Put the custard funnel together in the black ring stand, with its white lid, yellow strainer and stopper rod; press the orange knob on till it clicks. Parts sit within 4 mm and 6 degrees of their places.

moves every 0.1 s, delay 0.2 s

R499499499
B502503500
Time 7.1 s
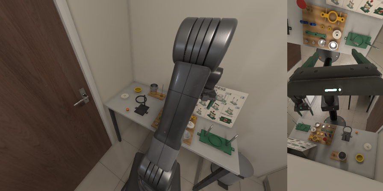C539 R589623370500600500597500477110e533517313

B508511500
B516521500
B523531500
B528539500
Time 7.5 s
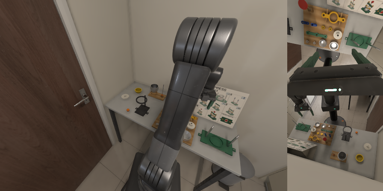C539 R589623370500600500597500477110e533517313

R499500501 B533545499
B536548499
B537550499
B536549500
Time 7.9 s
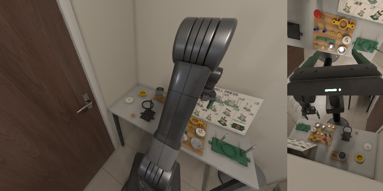C539 R589623370500600500597500477110e535517311

B533546500
B529540500
B524533499
B518524500
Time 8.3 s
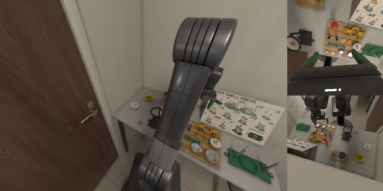C539 R589623370500600500597500477110e534517312

B511514500
hold
hold
hold
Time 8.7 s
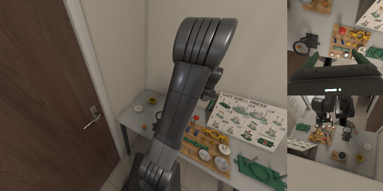C540 R589623369500600500597500477110e534517312

hold
hold
hold
hold
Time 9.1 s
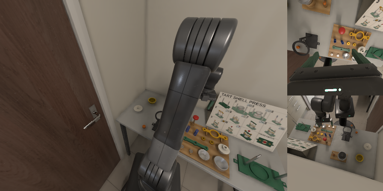C539 R589623370500600500597500477110e533517313

R495499516500499500500
R490499535500498500500
R487501547500497500500
R486501550500496500500
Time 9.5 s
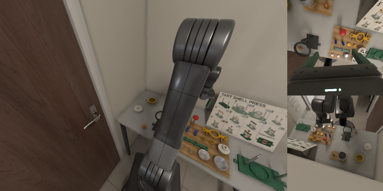C539 R588623375500600500597500478110e533517315

R485502551500496500500
R485503552501497500500
R486506552501497500500
R486508551501497500500
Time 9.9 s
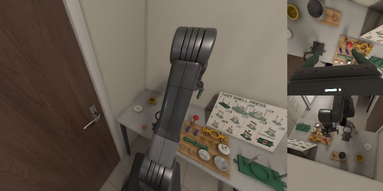C539 R582624397500600499599500483110e535522327

R486512550501496500500
R486516548501496500500
R487523545501497500500
R488528542501497500500
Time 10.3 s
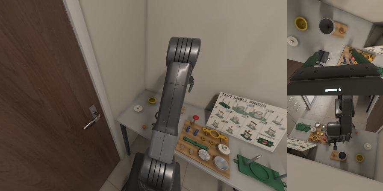C539 R576628420500600500599500488110e535531343

R491535535501497500500
R493540526501497500500
R496539515
R498533506
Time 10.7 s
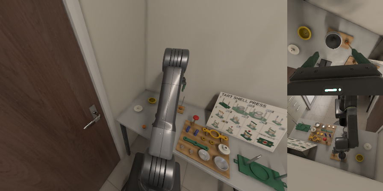C540 R571642437500600500600500493110e535543359

R499518501
R499505499
hold
hold
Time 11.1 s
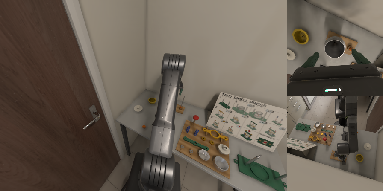C540 R570654440500600500600500494110e535551366

hold
hold
hold
R500498498
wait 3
R499509499
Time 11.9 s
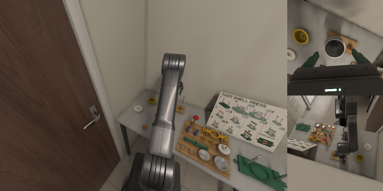C539 R570653440500600500600500494110e535551365

R499518499
R499521499
R499519500500500500500
R499517499
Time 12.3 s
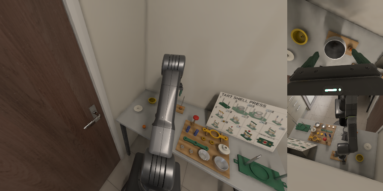C539 R570659440500600500600500494110e536553367

R499512499
R499506499
hold
hold
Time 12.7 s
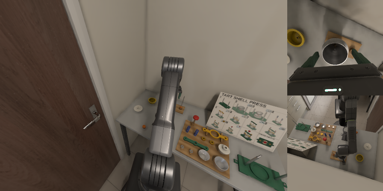C540 R570665440500600500600500494110e536556369

hold
R500499499500500500460
R500499499500500500460
R500499499500500500460
hold
R500499499500500500464
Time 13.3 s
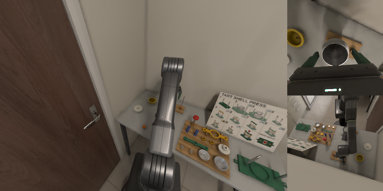C539 R570666440500600500600500494102e536556370

hold
hold
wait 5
R499481499
R499462499
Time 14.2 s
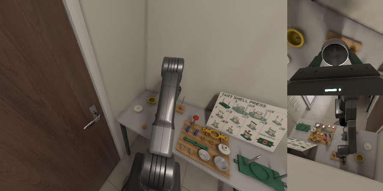C539 R570666440500600500600500494079e536556369

R498450497
R497447493
R493447486
R488450478
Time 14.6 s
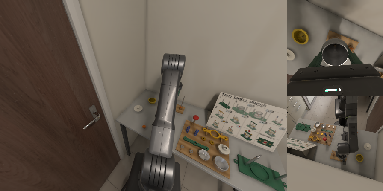C540 R569652439500600500600500494079e535550365

R483459469
R479468461
R476479455
R475488452
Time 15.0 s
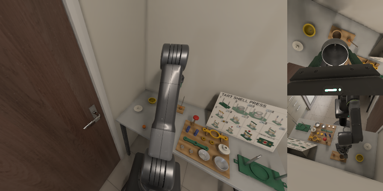C539 R563630428500600500600500494079e529532347

R474495451
R474498450
R473499450
R474499451
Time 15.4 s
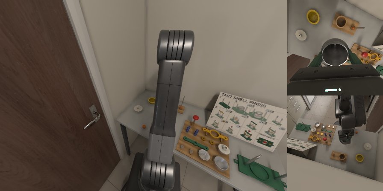C539 R552626407500600500600500494079e523521329

R474499452
R476500454
R480505461
R485509471
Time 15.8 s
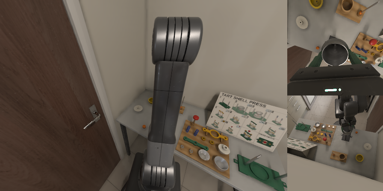C539 R541626386500600500600500494079e518515311

R492507485
hold
hold
hold
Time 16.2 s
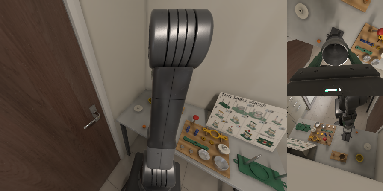C539 R536628376500600500600500494079e517513306

R500512500
R500524500
R500531500
R500533500
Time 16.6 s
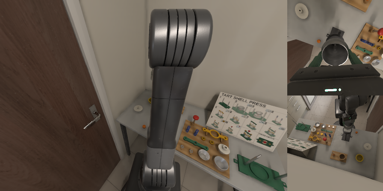C539 R536631377500600500600500494079e517514308

R500532499
R500528499
R500522499
R500514499
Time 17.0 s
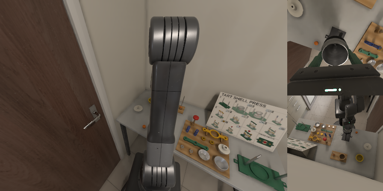C539 R536647376500600500600500494079e517518321

R500506499
hold
hold
R500499499
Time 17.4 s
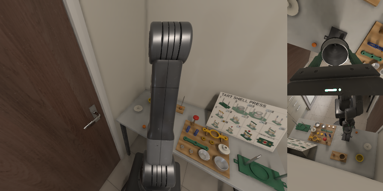C539 R536652377500600500600500494079e517519325

R500500499500500500513
hold
hold
hold
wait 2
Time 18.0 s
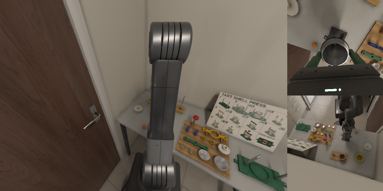C539 R536652377500600500600500494092e517519325

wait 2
R501483500
R504467503
R516468513
R529478525
R536489533
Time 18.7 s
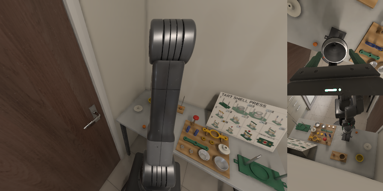C539 R537645377500600500600500494092e518517319

R539497535
R539500535
R539500535
R539500535
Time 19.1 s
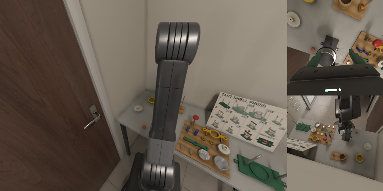C539 R551639390500600500600500494092e523520326

R539501534
R539501534
R539500534
R538501533
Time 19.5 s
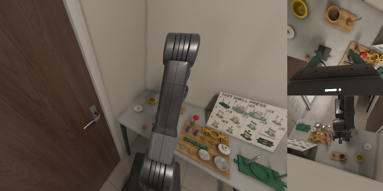C539 R571640408499600499600501494092e534531343

R535502531
R530504527
R523505521
R513503511
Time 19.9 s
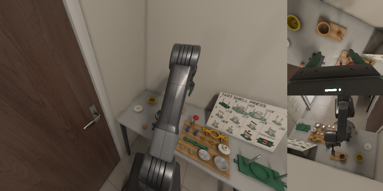C539 R585641421499600499600500494092e541539352

hold
hold
hold
hold
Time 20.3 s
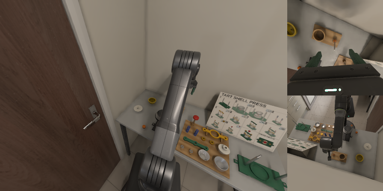C539 R592642427500600500600500494092e545545357

hold
hold
R499499500
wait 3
R499512499500500500460
R498524499500500500460
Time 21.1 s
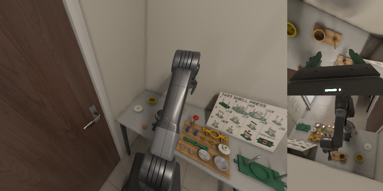C539 R592642427500600500600500494092e545545357

R498530499500500500460
R499528500
R499524499
R499518499500500500465
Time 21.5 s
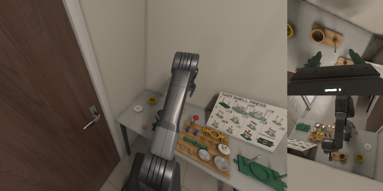C539 R591652427500600499600500494081e546549361

R499510499
hold
hold
hold
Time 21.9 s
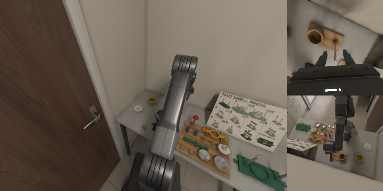C539 R591659427500600499600500494052e547552362

hold
hold
R500499499501500500464
hold
hold
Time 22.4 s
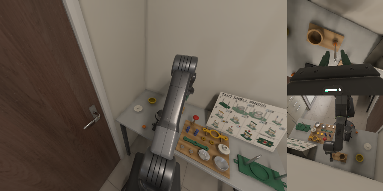C539 R591659427500600500600500494015e547551362

hold
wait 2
R499482500
R499464499
R498451498
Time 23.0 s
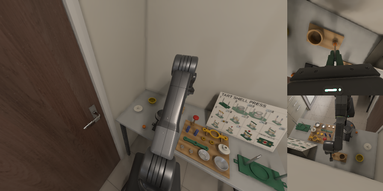C539 R591659427500600500600500494006e547551362

R496448496
R492448492
R487449488
R481453483
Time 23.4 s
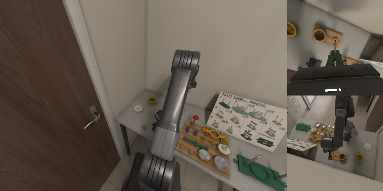C539 R590641427500600500600500494006e544543356

R475459477
R469468472
R465476468499500500500
R462484465
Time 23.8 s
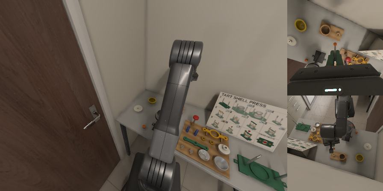C539 R583620420500600501600500494006e537532344

R461490464
R460495464
R460498464
R460500463
